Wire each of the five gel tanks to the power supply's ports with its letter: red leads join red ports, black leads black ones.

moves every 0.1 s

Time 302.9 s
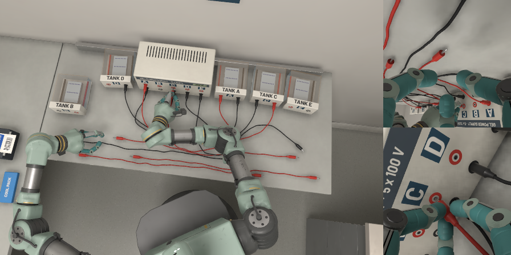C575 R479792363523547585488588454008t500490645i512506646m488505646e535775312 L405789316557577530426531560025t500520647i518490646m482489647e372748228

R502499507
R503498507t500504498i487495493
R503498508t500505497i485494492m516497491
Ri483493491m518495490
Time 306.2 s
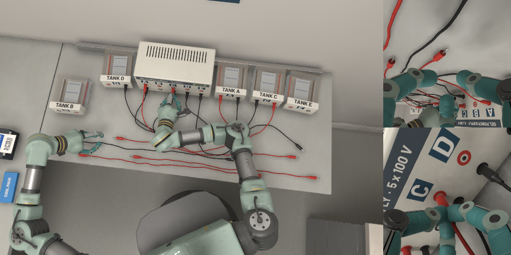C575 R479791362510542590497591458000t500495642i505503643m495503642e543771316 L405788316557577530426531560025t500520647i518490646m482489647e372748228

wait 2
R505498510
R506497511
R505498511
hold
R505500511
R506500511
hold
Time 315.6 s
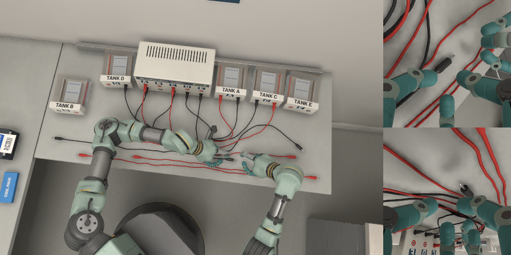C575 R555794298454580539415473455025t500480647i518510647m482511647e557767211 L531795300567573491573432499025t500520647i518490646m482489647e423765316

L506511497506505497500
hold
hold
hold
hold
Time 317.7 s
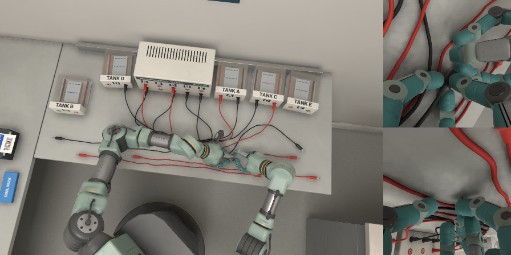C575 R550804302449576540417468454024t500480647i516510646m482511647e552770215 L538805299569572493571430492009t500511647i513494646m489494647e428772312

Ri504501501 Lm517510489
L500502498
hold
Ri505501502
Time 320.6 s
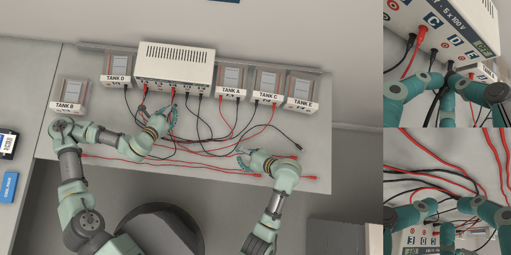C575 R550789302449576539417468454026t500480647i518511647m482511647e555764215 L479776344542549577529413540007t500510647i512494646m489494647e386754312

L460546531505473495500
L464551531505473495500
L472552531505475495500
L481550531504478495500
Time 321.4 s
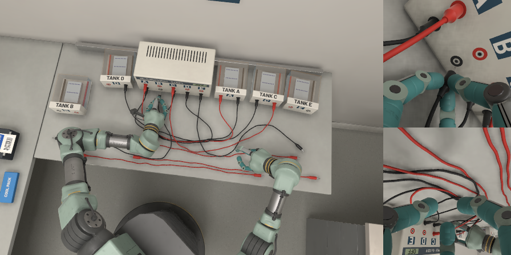C575 R550789302449576539417468454026t500480647i518511647m482511647e555764215 L464801361510541591505409541007t500510647i512494646m489494647e388769306

hold
hold
hold
hold
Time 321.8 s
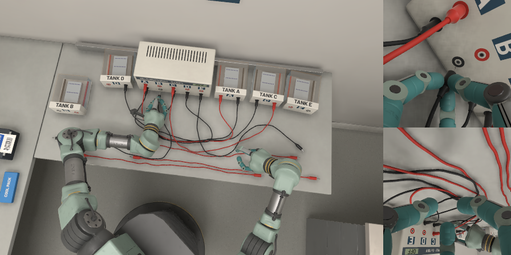C575 R550789302449576539417468454026t500480647i518511647m482511647e555764215 L463801361510541591505409540007t500510647i512494646m489494647e388769306

L501498499
L501497499
hold
hold
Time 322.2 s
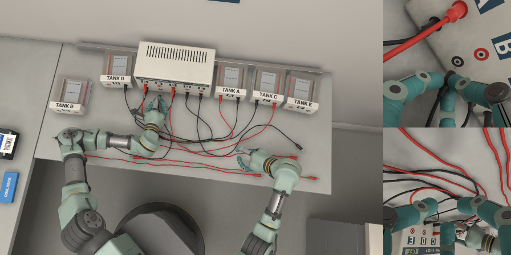C575 R550789302449576539417468454026t500480647i518511647m482511647e555764215 L464801361510541591505409541007t500510647i512494646m489494647e388769307

hold
hold
hold
hold
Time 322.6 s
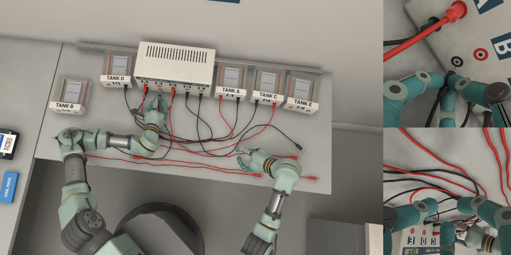C575 R550789302449576539417468454026t500480647i518511647m482511647e555764215 L464801361510541591505409541007t500510647i512494646m489494647e388769307

L500498500500499500500
L500498502
L500498504500498500500
L500498504499498500500
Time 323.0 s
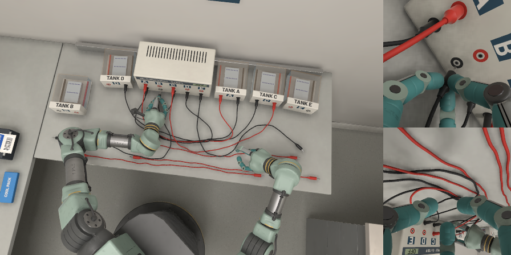C575 R550789302449576539417468454026t500480647i518511647m482511647e555764215 L464801362509541591504409541007t500510647i512494646m489494647e388769307

L500498504
L501498505i484509491m518508490
L501498506
L501498506
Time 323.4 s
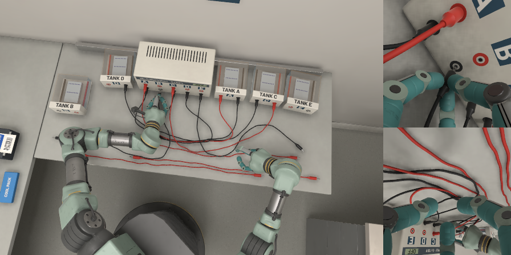C575 R550789302449576539417468454026t500480647i518511647m482511647e555764215 L464801363508542591504409542007t500509647i512494646m490494647e389769307

L501498506
L501498506
L501498506
L501498507
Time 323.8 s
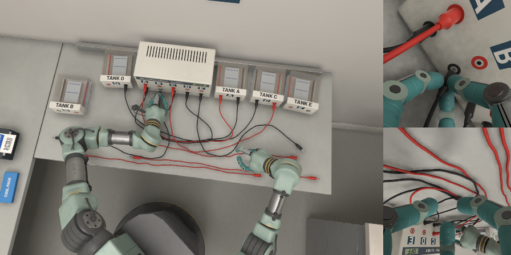C575 R550789302449576539417468454026t500480647i518511647m482511647e555764215 L464801365508542590504409542007t500509647i512494646m490493647e390768307

hold
hold
Lt500489494i484509491m517510489
hold
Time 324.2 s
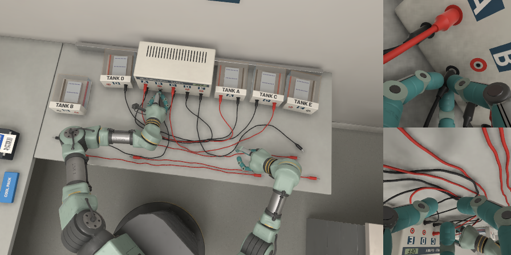C575 R550789302449576539417468454026t500480647i518511647m482511647e555764215 L464801366508542590504409542007t500509646i512494646m490493647e390768308

hold
Lt500494497i492505496m509505495
L499498500t500499500i499500500m501500500
Lt500502500i501499500m499499500
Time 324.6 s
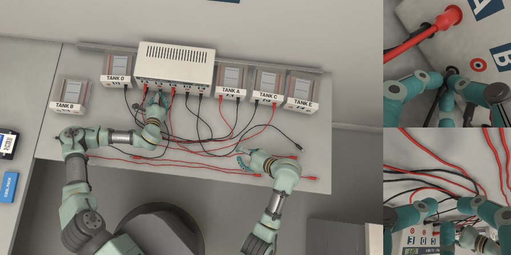C575 R550789302449576539417468454026t500480647i518511647m482511647e555764215 L464801366508542590504409542009t500509647i513493647m489492648e390768308

L499498498t500503500i502499500m498499500
L499498495501500500500t500504500i503499500m497499500
L498497491501501500500t500500499i500501500m501501500
L498497487t500499500i499501500m501501500
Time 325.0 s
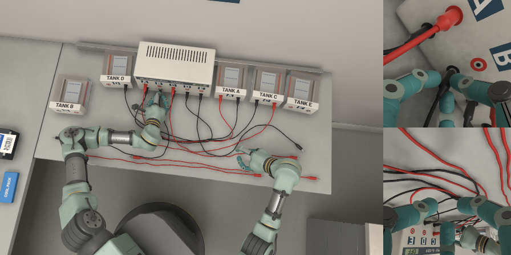C575 R550789302449576539417468454026t500480647i518511647m482511647e555764215 L464800365508541591504409541013t500512646i515493647m487492648e389768308

L498497487501502500500t500497500i495501500m505504499
L498497489i495502500
L499497493501501500500i495502500
Lt500496498i495503497m506503497
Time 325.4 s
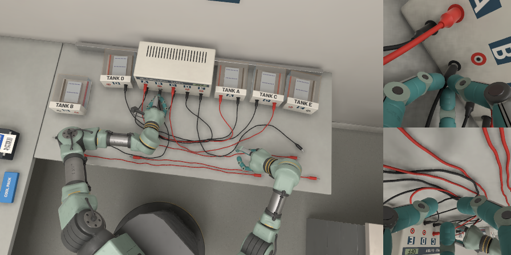C575 R550789302449576539417468454026t500480647i518511647m482511647e555764215 L464800363510541591505409540004t500509646i510494647m491495647e388768307

L500498499t500500501i498501499m501500499
L500498501t500501501
L500498503
L500497507i498501500m501499500
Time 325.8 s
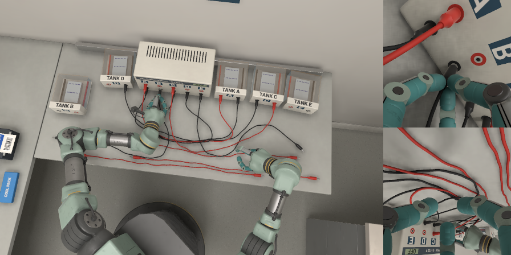C575 R550789302449576539417468454026t500480647i518511647m482511647e555764215 L464800363510541591505409540004t500509647i509495646m491495646e388768307

L499496510
L499496511i498501501
L499496511m501501500
L499496511
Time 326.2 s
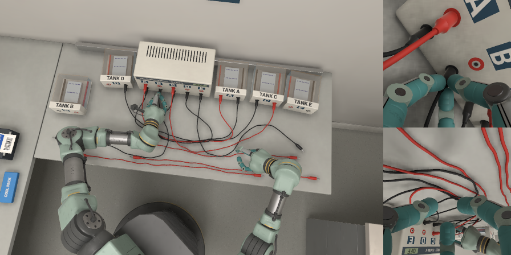C575 R550788302449576539417468454026t500480647i518511647m482511647e555764215 L464800365510541591505409541004t500509647i508494647m491493647e388767307

L500498509
Li499502499m502503500
hold
Li500503499m502504500
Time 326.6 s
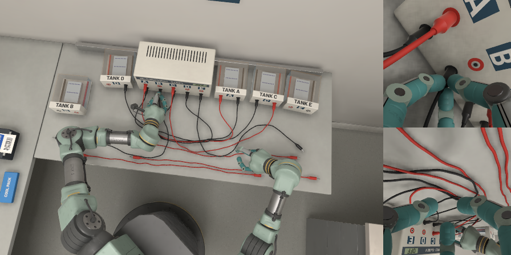C575 R550788301449576540417468454026t500480647i518511647m482511647e555763215 L464800365510541590505409541004t500509647i508494647m492493647e388767308

Li499503499m502504500
Li499503499
Lm501504500
Lt500504500i502501499m498502500
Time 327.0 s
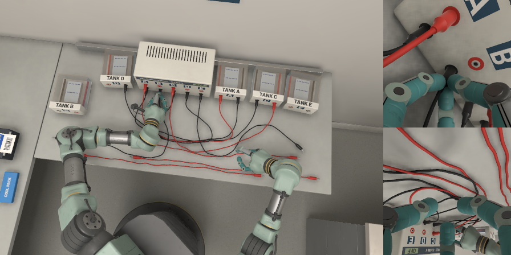C575 R550788301449576540417468454026t500480647i518511647m482511647e555763215 L464800365510542590505409541004t500509647i509494647m492494647e388767308

L499498502t500511500i509497499m490498500
L500498496501500500500i510496499m488498500
L500497491i510496500m487498501
R500498497499500500500 L501494484i503497501m491498501
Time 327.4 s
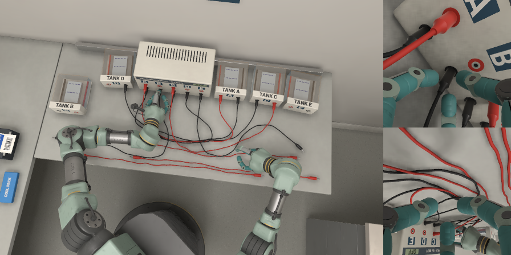C575 R550789302449576539417468454026t500480647i518511647m482511647e555763216 L464800365510541591505409541025t500520647i519491646m481492646e388767308

R501497492496503500500 L503478479499505501500m499498500
R503496487491506500500 L506460476499510502500m502498500
R505495482488509500500 L513446472498516503500i499500500m503499500
R506495479485511499500 L520439467498521504500
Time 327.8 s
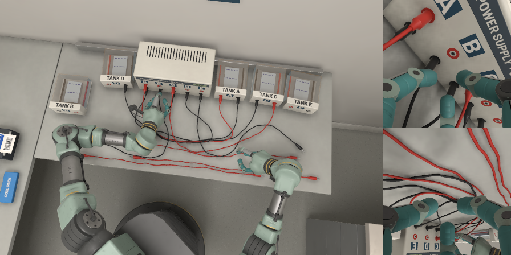C575 R551788300451579536415465460026t500480647i518511647m482511647e557763214 L466791359516542589509409541026t500520647i518490647m481490647e386763308

R507495476485511499500 L526439462497524505500
R507495475484511499500 L531441458497526505500
R507494474484511500500 L535447453497526506500
R508494473484512500500 L540454449498526505500
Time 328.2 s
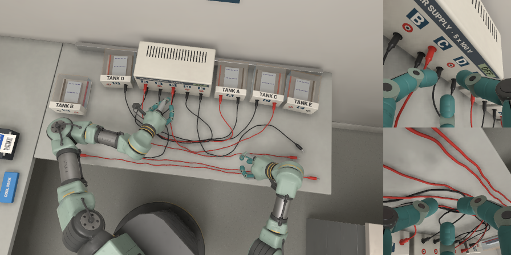C575 R553787292456585528411461479026t500480647i518511647m482511647e561760211 L476772346538547580526412540025t500520647i518490647m482490647e385755312

R508494473484511500500 L543462445498526505500
R508495473485511500500 L546470443498527505500
R508494474485511500500 L547478441497527506500
R508495473485511500500 L548486440497527506500
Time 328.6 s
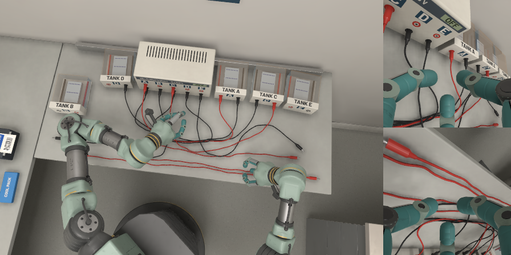C575 R556786284459589519409459496026t500480647i518511647m482511647e566757208 L491764329555552565541415533025t500520647i518490647m482490647e395754316

R508494473484511500500 L549494439497526505500
R508494473484511499500 L549502440498526505500
R508494474484511499500 L549512441497526505500
R508495474484511499500 L547521443497527505500
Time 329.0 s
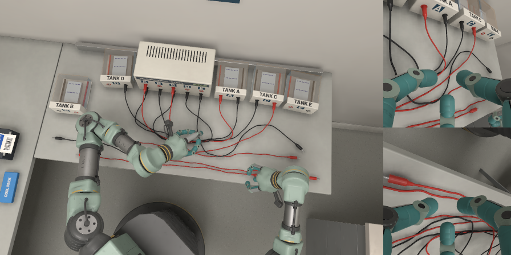C575 R558785277461592510409460511026t500480647i518511647m482511647e570751204 L505765314566556550552418524025t500520647i518490647m482490647e410756318

R508495475484512500500 L545531446497527505500
R507495476485512500500 L542539449497527505500
R507495479485512500500 L537542455497526505500
R505496483485511500500 L532541461498525505500
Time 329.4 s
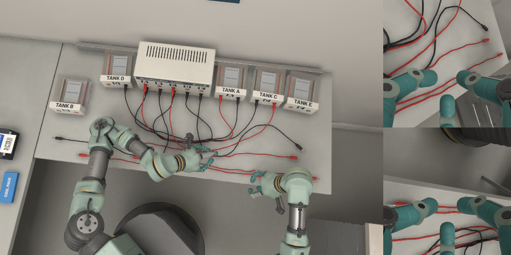C575 R561784269462593498412464531026t500480647i518511647m482511647e574745202 L520777296574562525562422509025t500520647i518490647m482490647e419764316

R504497488489508500500 L522530473498518503500
L512518484499511502500
R500498496
hold
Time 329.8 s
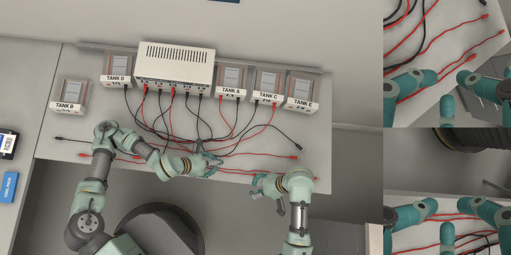C575 R562784267462592493414467538026t500480647i518511647m482511647e574742202 L524783291575564515565424502025t500520647i518490647m482490647e422768314

L500499498500501500500
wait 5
L499499499
R499499499
hold
